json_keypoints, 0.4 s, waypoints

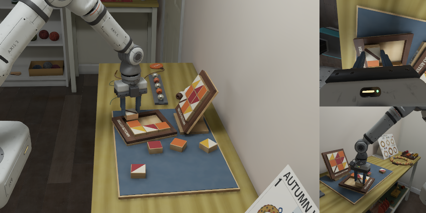R 483 374 72, 0 0 -100, 93 37 0, 45. Base. Camera 533 -905 780, 4 88 -47, 100 -2 4
{"arm": {"points": [483.7, 374.2, 192.3, 453.2, 362.2, 72.4, 513.5, 386.2, 72.2]}, "base": [0.0, 0.0, 0.000]}

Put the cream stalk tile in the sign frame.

{"arm": {"points": [483.5, 373.9, 181.6, 456.8, 363.4, 61.7, 509.5, 384.5, 61.5]}, "base": [0.2, 0.0, 0.000]}
